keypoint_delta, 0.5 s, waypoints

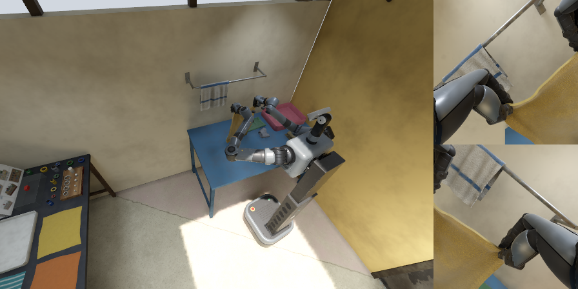R 382 1031 1384, -24 90 36, -52 -43 74, 0, tips 16 30 122, 23 43 122, 6 41 121, -13 47 121. L 205 1030 1283, -16 90 40, 35 44 -83, 0, tips 16 -31 122, 23 -43 122, 6 -43 122, -13 -47 121. Base. Camera 1469, 3 75 66, 100 -5 0

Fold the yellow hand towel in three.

R517530466507505489507508489t504531486i499483490m500495497r500500500 L519529468506505486505508487t505467484i499518490m500507496r500500500 B500500500
